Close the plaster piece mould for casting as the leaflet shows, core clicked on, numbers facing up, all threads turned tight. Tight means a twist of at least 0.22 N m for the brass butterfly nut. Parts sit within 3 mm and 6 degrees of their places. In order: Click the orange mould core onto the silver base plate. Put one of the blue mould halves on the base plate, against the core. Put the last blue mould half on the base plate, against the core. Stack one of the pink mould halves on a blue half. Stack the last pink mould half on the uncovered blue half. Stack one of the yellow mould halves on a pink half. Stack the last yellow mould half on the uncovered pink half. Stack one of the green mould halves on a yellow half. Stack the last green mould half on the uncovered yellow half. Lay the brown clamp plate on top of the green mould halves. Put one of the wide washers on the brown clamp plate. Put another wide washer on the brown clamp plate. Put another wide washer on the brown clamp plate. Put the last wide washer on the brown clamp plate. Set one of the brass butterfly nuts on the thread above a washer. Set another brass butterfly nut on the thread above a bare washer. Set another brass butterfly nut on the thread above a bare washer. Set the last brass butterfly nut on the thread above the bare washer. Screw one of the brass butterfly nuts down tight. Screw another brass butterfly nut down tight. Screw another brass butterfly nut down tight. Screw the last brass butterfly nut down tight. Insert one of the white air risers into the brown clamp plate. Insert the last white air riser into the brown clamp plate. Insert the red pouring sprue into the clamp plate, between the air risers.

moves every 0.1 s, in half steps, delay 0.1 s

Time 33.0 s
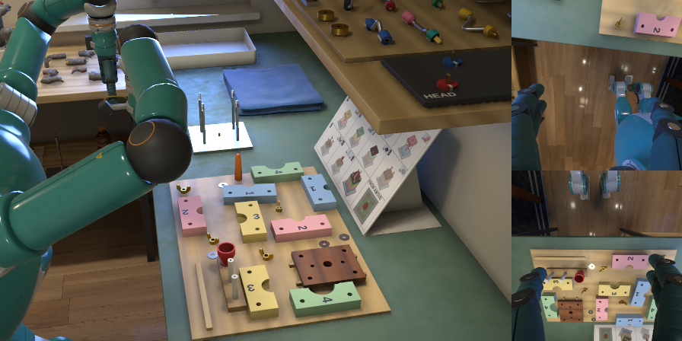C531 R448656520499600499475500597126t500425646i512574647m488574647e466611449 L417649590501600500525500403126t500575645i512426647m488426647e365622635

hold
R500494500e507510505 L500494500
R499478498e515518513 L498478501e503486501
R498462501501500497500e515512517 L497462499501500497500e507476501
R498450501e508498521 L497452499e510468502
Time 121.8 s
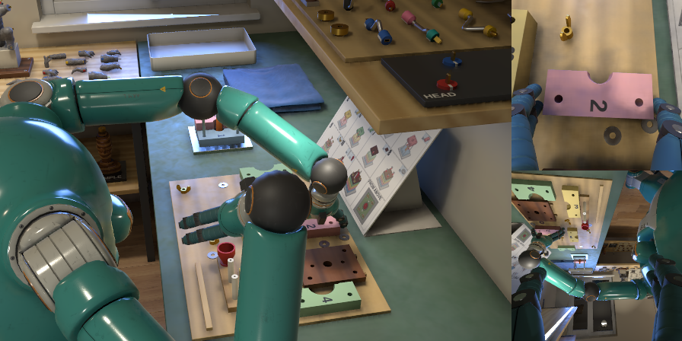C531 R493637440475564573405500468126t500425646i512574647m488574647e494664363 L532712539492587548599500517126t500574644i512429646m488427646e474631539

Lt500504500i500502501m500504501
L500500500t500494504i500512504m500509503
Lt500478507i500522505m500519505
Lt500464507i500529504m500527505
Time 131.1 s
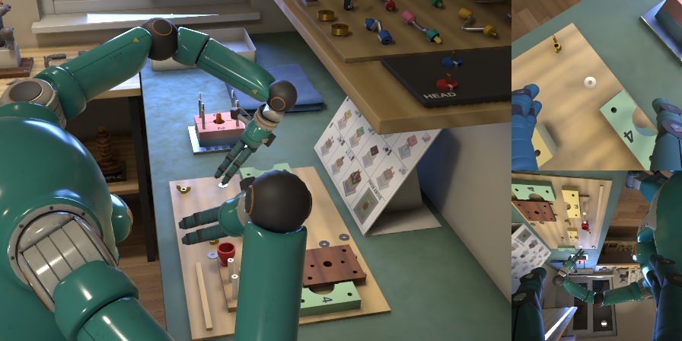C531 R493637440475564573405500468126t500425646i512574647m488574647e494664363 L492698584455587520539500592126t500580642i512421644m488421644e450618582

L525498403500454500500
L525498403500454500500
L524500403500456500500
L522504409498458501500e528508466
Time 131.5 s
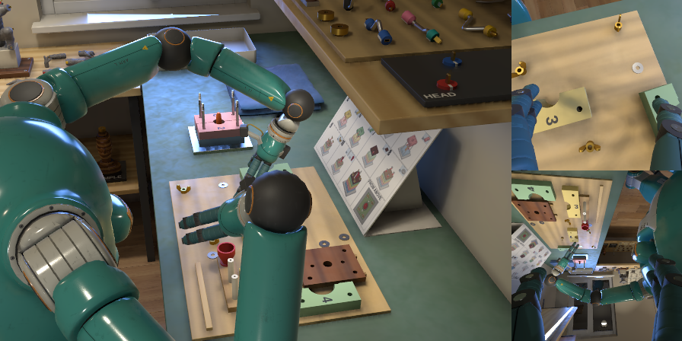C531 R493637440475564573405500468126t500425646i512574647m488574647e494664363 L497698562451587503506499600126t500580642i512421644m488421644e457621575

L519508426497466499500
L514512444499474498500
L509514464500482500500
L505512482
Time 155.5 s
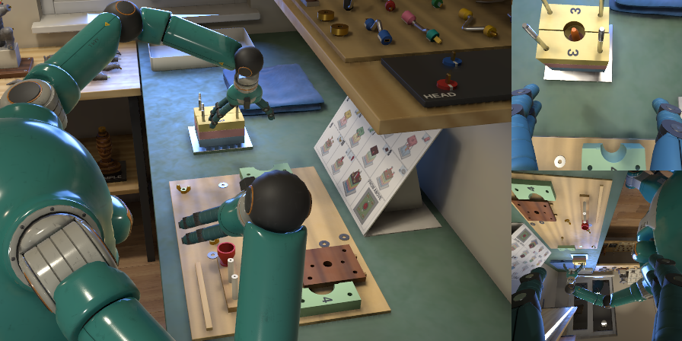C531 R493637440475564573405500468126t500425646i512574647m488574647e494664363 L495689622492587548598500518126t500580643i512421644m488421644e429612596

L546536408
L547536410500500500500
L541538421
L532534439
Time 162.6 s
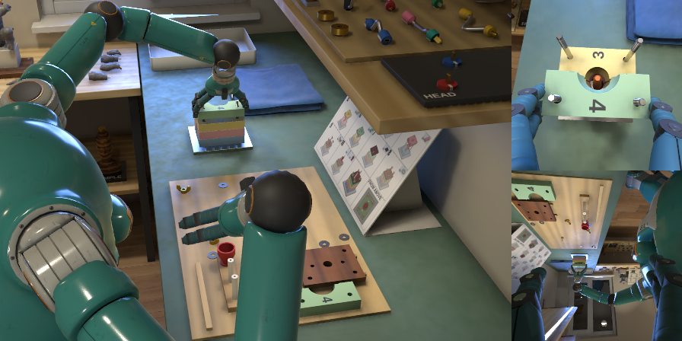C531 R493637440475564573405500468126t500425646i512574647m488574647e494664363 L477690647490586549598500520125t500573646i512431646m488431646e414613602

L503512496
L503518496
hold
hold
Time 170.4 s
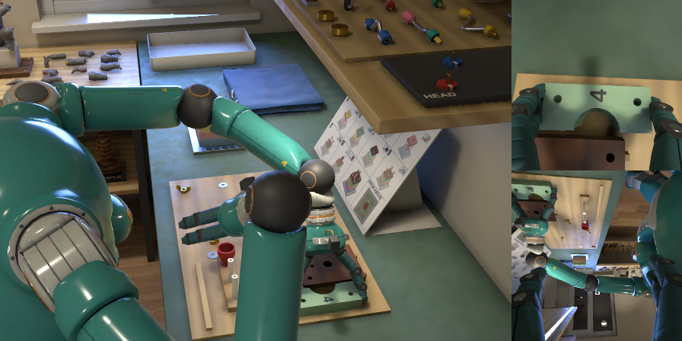C531 R493637440475564573405500468126t500425646i512574647m488574647e494664363 L536711481509588454402501481125t500573646i512431647m488431646e471641551

L495460516500492500500
L488450530500484500500
L481452556500472500500
L471462577500462500500
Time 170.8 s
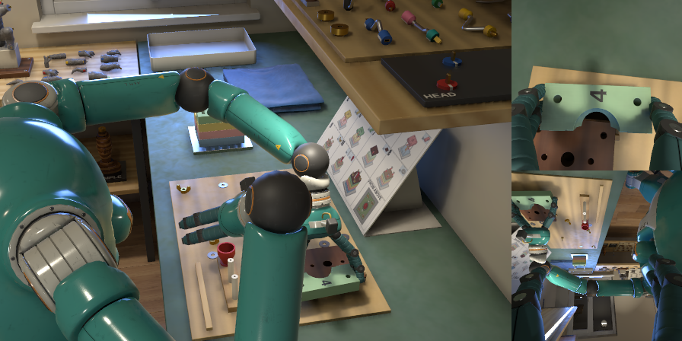C531 R493637440475564573405500468126t500425646i512574647m488574647e494664363 L534701489516588455405501469125t500573646i512431647m488431646e467632560

L466474593500456500500
L462480599498452501500e441438579
L461482602498448501500
L461482602501448502500
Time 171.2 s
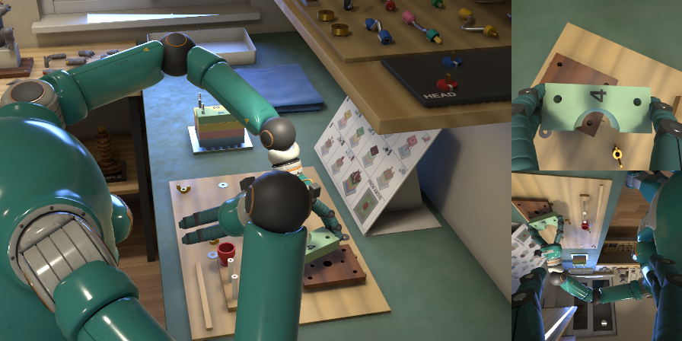C531 R493637440475564573405500468126t500425646i512574647m488574647e494664363 L526696510531588463423501437125t500573646i512431647m488431646e454618578

L461484602501450502500
L462484604501448502500
L463484601499448503500e437464540
L463484601501448502500e436470536
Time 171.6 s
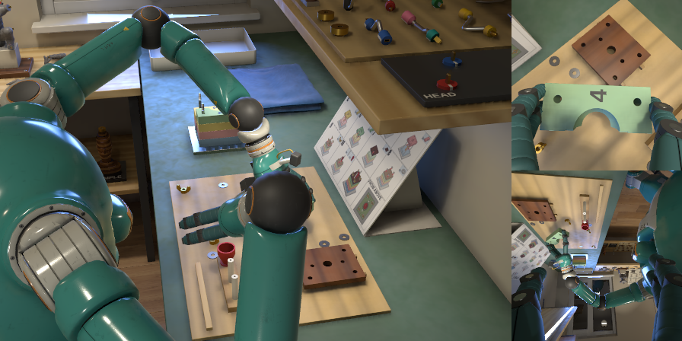C531 R493637440475564573405500468126t500425646i512574647m488574647e494664363 L518693533542588478453501412125t500573646i512431647m488431646e440609588

L463482601501448502500e433478536
L463484601500448500500e434486533
L463484601500448500500t500464506i500530503m500527504e436492529
L467480599500450500500e440490523
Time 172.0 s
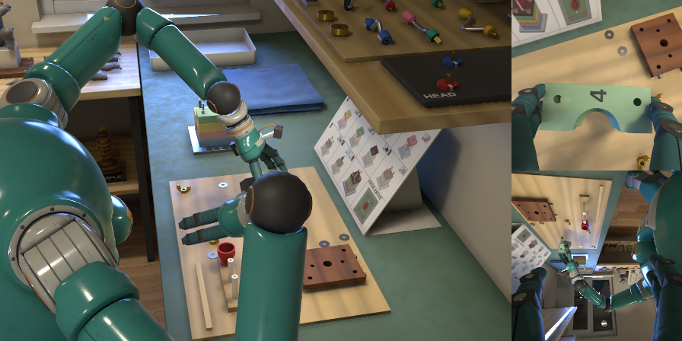C531 R493636440475564573405500468126t500425646i512574647m488574647e494664363 L510689557548588496491501400125t500573646i512431646m488431646e425606596

L465486600501450502500e444492519
L464486603501448502500
L465480600501448502500
L466482602501448502500
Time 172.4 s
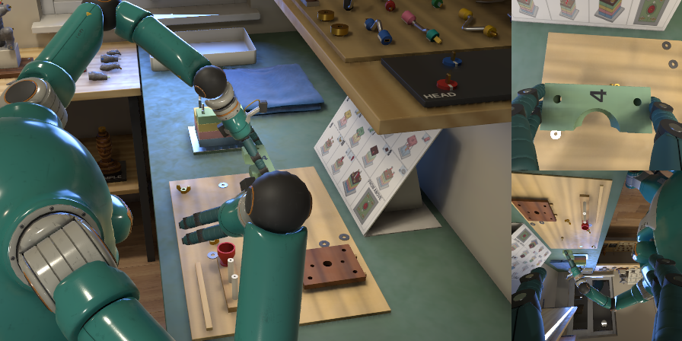C531 R493637440475564573405500468126t500425646i512574647m488574647e494664363 L502686580545588514530500404125t500573646i512431646m488431646e412605600

L468484601500448500500t500465506i500529504m500526504
L467484599500450500500e467498505
L466484602503450501500e474494502
L466482602503448501500
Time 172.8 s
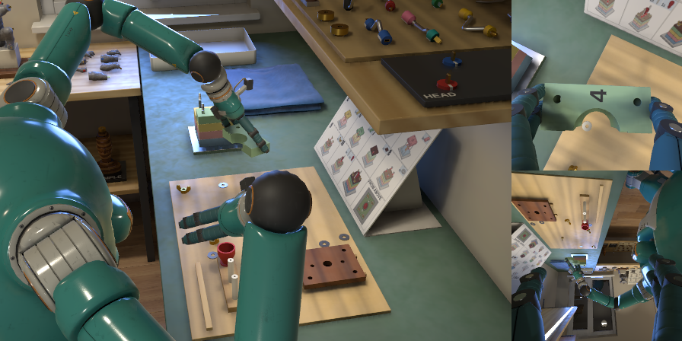C531 R493637440475564573405500468126t500425646i512574647m488574647e494664363 L494682603536588531564500423125t500573646i512431646m488431646e404605601

L466484602501448502500
L468482601500450500500
L468484603500450500500
L468484603501448502500e508498498
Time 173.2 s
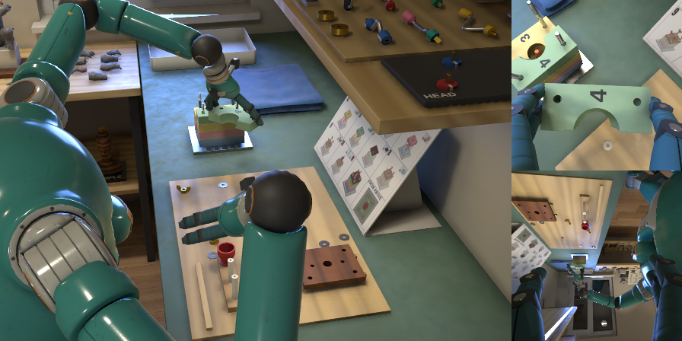C531 R493637440475564573405500468126t500425646i512574647m488574647e494664363 L486679626522588542589500454125t500573646i512431646m488431646e401607602

L468484601503448501500e516494496
L468482601502450499500
L468484601500450500500
L469486600501452502500
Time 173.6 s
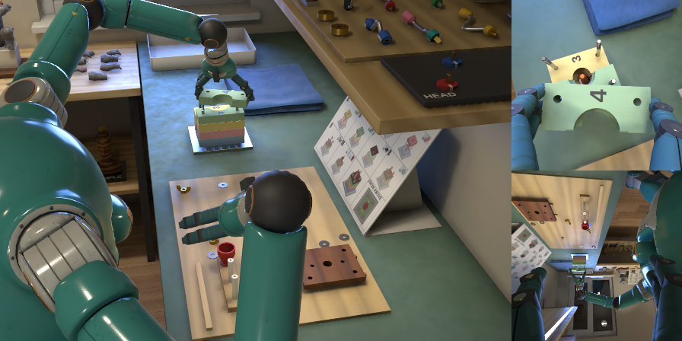C531 R493637440475564573405500468126t500425646i512574647m488574647e494664363 L479675649504588547600500492125t500573646i512431646m488431646e406607602

L473492585503458501500
L479500566503468501500
L487504542502480499500
L495504521502490499500
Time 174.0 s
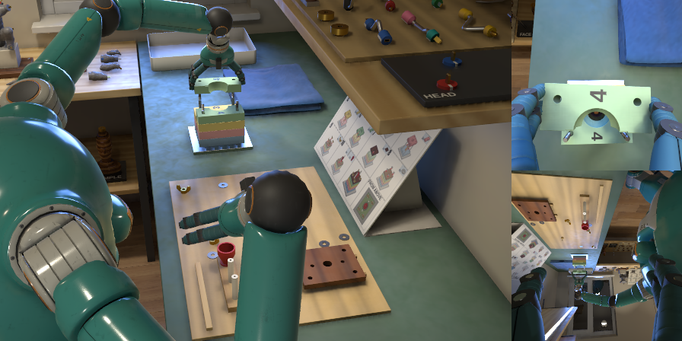C531 R493637440475564573405500468126t500425646i512574647m488574647e494664363 L474675664492588546599500517125t500573646i512431646m488431646e413610601

L497502508
hold
hold
L500500500499498498500
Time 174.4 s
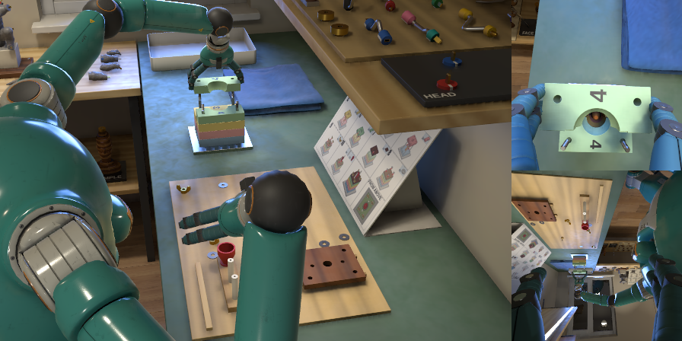C531 R493637440475564573405500468126t500425646i512574647m488574647e494664363 L473676665491588547598500518125t500573646i512431646m488431646e414611601

L498500501497498495500
L498500501496498493500
L497500499497498495500
L497504499498500496500
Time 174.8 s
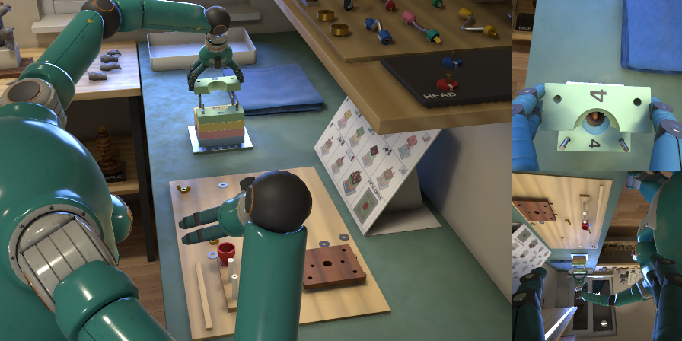C531 R493637440475564573405500468126t500425646i512574647m488574647e494664363 L473676665494589545598497520125t500573646i512431646m488431646e412611602

L498510501t500466506m500525504
L500516500
L502520499
L500524500
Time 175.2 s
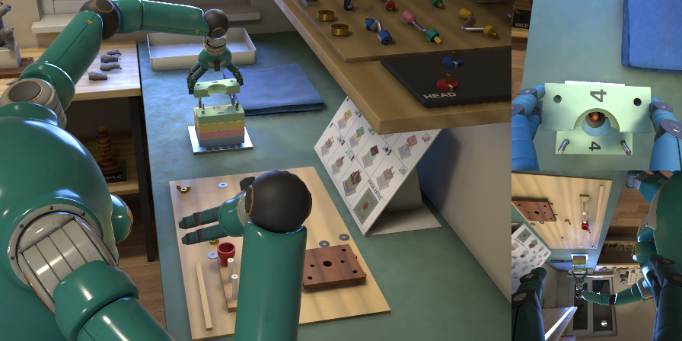C531 R493637440475564573405500468126t500425646i512574647m488574647e494664363 L473679665495589544598496520125t500573646i512431646m488431646e412612602

L498526501
L497526499
L497526499
L498516501
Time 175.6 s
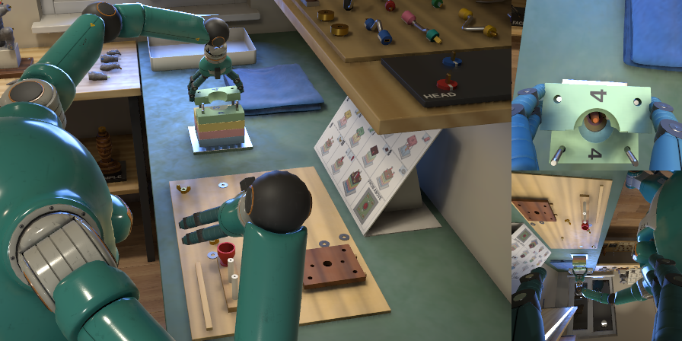C531 R493637440475564573405500468126t500425646i512574647m488574647e494664363 L473685665495589544598496519125t500573646i512431646m488431646e413614602

L496506502
hold
hold
L498512501503498505500
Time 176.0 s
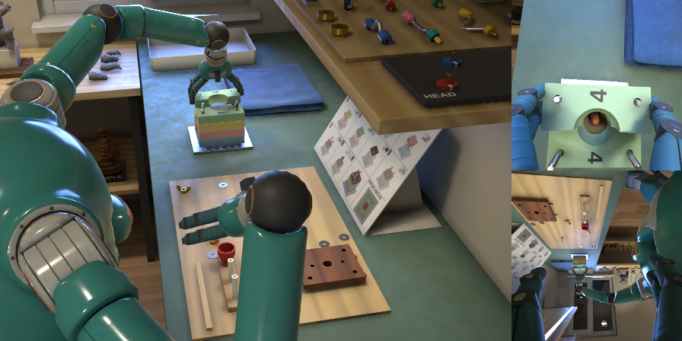C531 R493637440475564573405500468126t500425646i512574647m488574647e494664363 L473686665495589544598496519125t500573646i512431646m488431646e413615603

L498524501504498509500
L496522502e519504497
L496512502
L496512502
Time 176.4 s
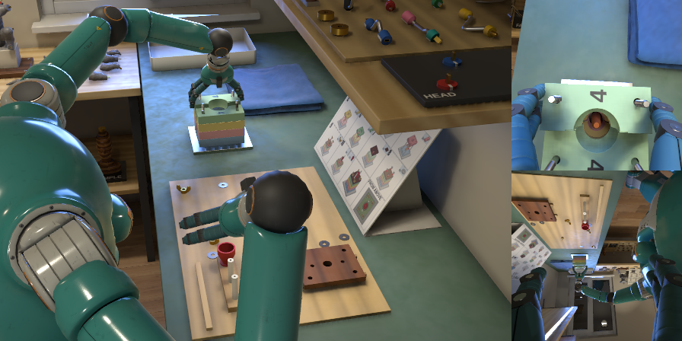C531 R493637440475564573405500468126t500425646i512574647m488574647e494664363 L473690665492588546598499520125t500573646i512431646m488431646e416615602

L496520502
L496514502
hold
hold
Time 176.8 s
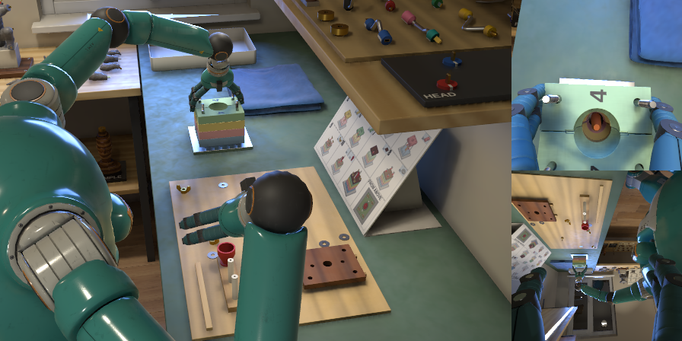C531 R493637440475564573405500468126t500425646i512574647m488574647e494664363 L473692665492588546598499520126t500574646i512431646m488431646e416617602

L496502502t500474506i500522504m500518503
Lt500492503i500507502m500506502
Lt500501500i500499500m500499500
Lt500502500i500498500m500498500
Lt500502499i500497500m500497500
L498500501t500502499i500496500m500496500
Lt500505497i500492498m500492498
Lt500505497
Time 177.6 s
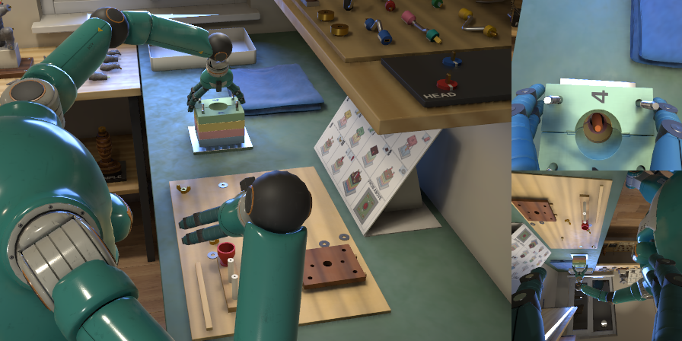C531 R493637440475564573405500468126t500425646i512574647m488574647e494664363 L473693665491588546598499520126t500580643i512425645m488425645e416617602

Lt500504497
Lt500499500m500499499
hold
Lt500497502
L500498500
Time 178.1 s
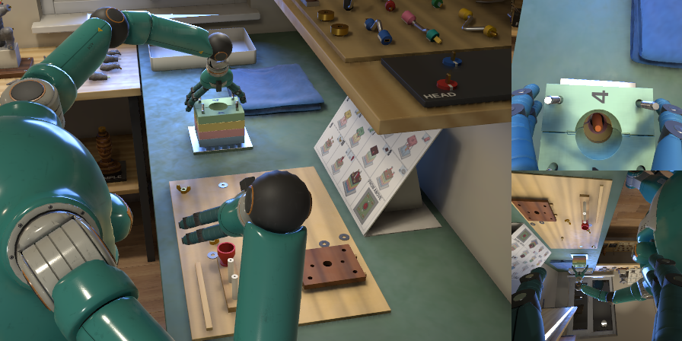C531 R493637440475564573405500468126t500425646i512574647m488574647e494664363 L473692665491588546598499520126t500581642i512421644m488421644e416617602

L500488500t500499501
L500474500
L502452499
L501432497
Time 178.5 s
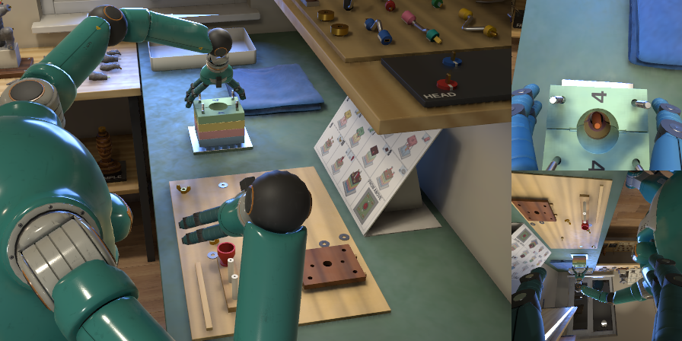C531 R493637440475564573405500468126t500425646i512574647m488574647e494664363 L473686665491588546598499520126t500580643i512421644m488421644e415614602

L504422491498502501500
L508424480498506501500t500495503i500506503m500503502
L516444461498512501500i500507503m500509503
L527470442496516500500t500495502i500507502m500507503
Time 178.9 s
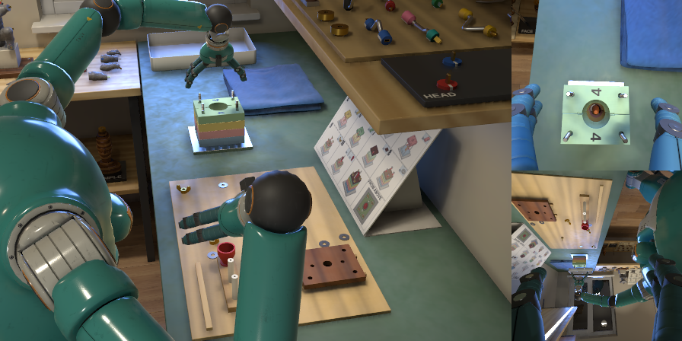C531 R493637440475564573405500468126t500425646i512574647m488574647e494664363 L475670658494589545599500513126t500576645i512426646m488426646e412608601

L533494423491520500500t500496501i500506501m500503502
L540508411491524500500i500503500m500503501e493486495
L541516406491526500500t500498500m500503500e504486494
L541516404489526501500t500498500
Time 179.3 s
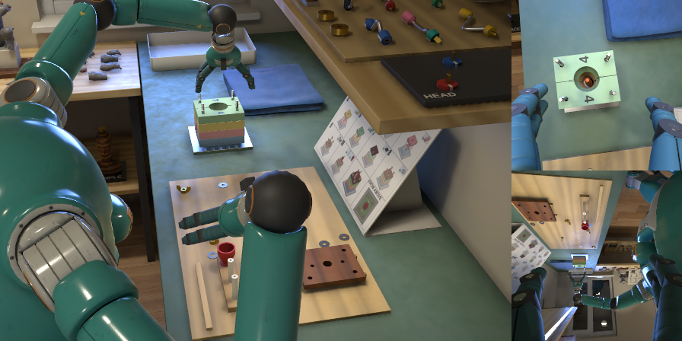C531 R493637440475564573405500468126t500425646i512574647m488574647e494664363 L483672641501591541600500497125t500573646i512430647m488430647e410605600

L541516404489526501500t500496501i500504501m500502501
L541518404489526501500t500499500i500500499m500499500
L541518404490526503500i500499500
L541516404490528503500t500501499m500500499e532494488
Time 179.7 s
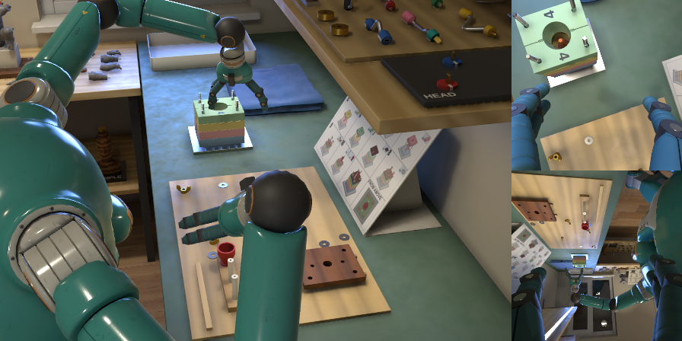C531 R493637440475564573405500468126t500425646i512574647m488574647e494664363 L492675620507594533597500477122t500570646i512431647m488430647e415604599

L542516405490528503500i500499500e538494486
L542516405490526503500e539498485
L541520404491526504500e548500480
L541518404491526504500
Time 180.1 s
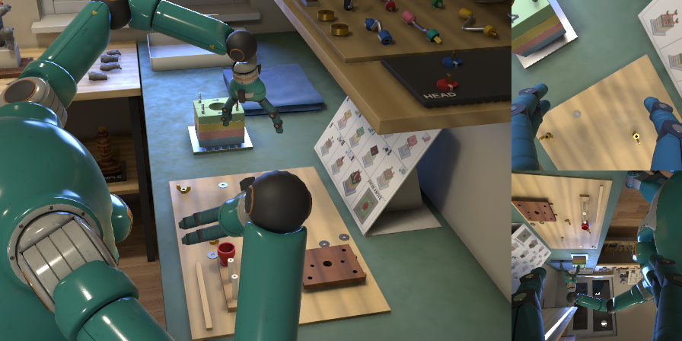C531 R493637440475564573405500468126t500425646i512574647m488574647e494664363 L502679598511596525591501458123t500571645i512430647m488431646e424604595

L542514405491526504500
L542518405491528504500
L542516405491528504500
L542516405492526506500e559506462
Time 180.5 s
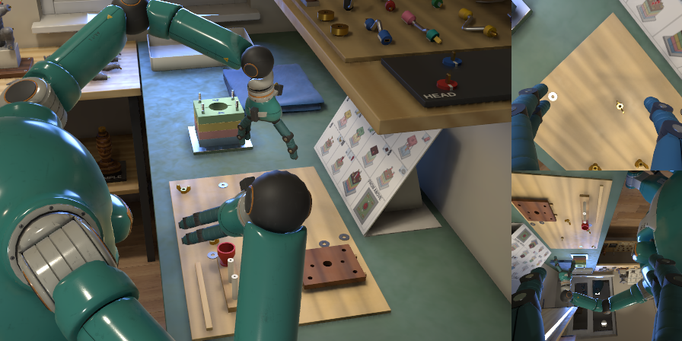C531 R493637440475564573405500468126t500425646i512574647m488574647e494664363 L511683577511598517580501440123t500571645i512430647m488431646e436605589

L542516405492526506500
L544516404494526505500
L544518404494526505500
L542518405494526505500
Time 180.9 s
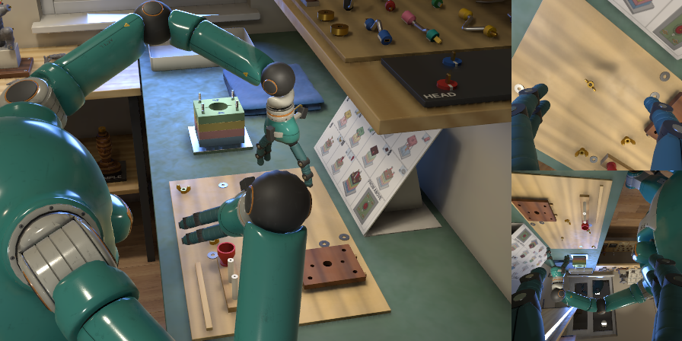C531 R493637440475564573405500468126t500425646i512574647m488574647e494664363 L521687555509599510566501425123t500571645i512430647m488431646e450609579

L542518405495526507500
L544516404495528507500
L543516403495528507500e556524423
L542516405495526507500
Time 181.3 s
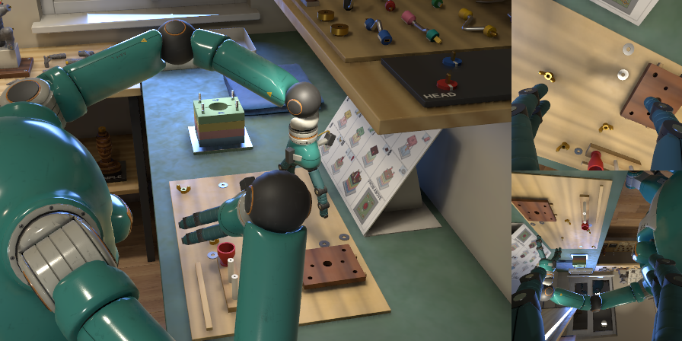C531 R493637440475564573405500468126t500425646i512574647m488574647e494664363 L530691534504600504549502413123t500571645i512430647m488431646e463615564

L537514417496522506500
L531514431498518505500
L522508454499514503500
L513506471498508501500
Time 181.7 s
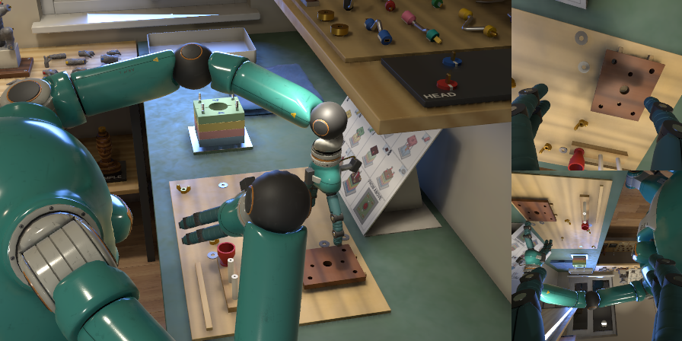C531 R493637440475564573405500468126t500425646i512574647m488574647e494664363 L537693518500600502536502407123t500571645i512430647m488431646e470621549

L505502488
L503500496500502500500
hold
L500500500
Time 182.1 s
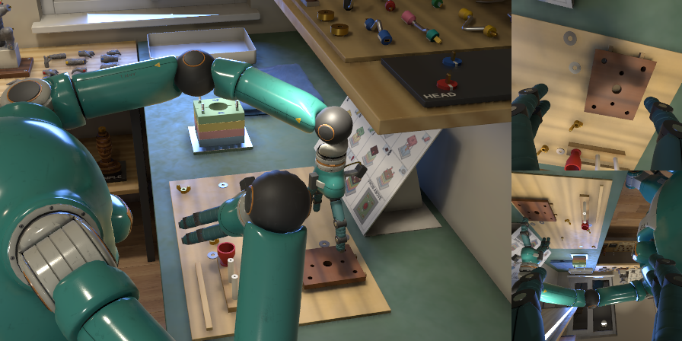C531 R493637440475564573405500468126t500425646i512574647m488574647e494664363 L538694516500600502534502406123t500571645i512430647m488431646e471622547

B500501499
B501505491
B503513478
B504520465
B505525458
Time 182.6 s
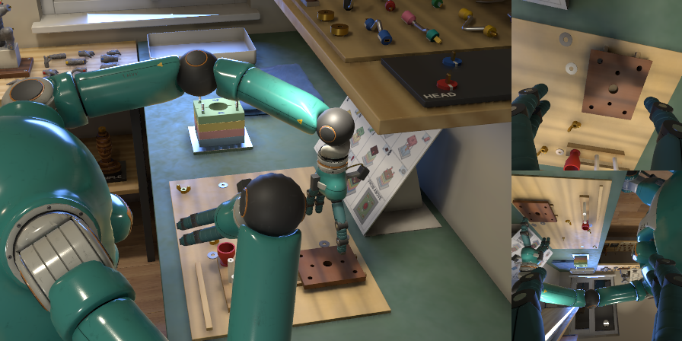C531 R492637439479564574404500472126t500425646i512574647m488574647e487664362 L539694513500600502530502405123t500571645i512430647m488431646e475622548

B505525459
B504520467
B503511480
hold
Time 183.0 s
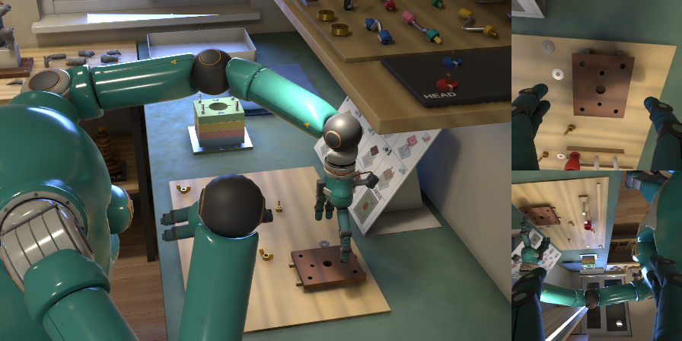C531 R486637440487564576401500483126t500425646i512574647m488574647e474664363 L541694508500600502519502402123t500571645i512430647m488431646e481622549

hold
hold
hold
hold
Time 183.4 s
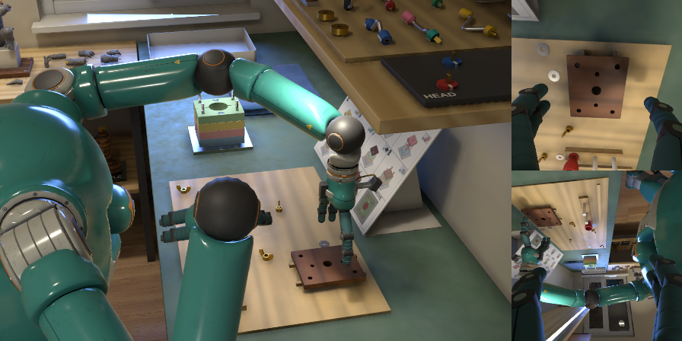C531 R486637439487564576401500483126t500425646i512574647m488574647e474664363 L542694507500600502518502402123t500571645i512430647m488431646e481622548

L500500500
hold
hold
hold
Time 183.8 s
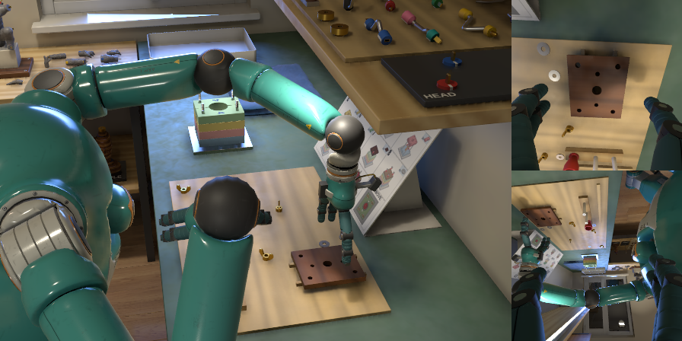C531 R486637439487564576401500483126t500425646i512574647m488574647e474664363 L542694507500600502518502402123t500571645i512430647m488431646e481622548

L500508500
L500518500
L500526500498500501500
L501528502
L500526500
